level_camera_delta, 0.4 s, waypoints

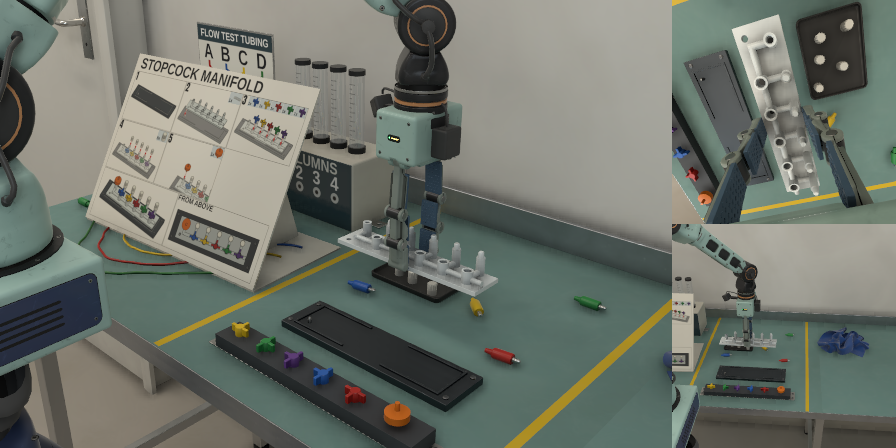R 97 416 887, -1 100 -1, 69 1 72, 49. Base. Camera 520, 0 40 92, 100 1 0

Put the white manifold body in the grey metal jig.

R501500500500500500491 B442513500
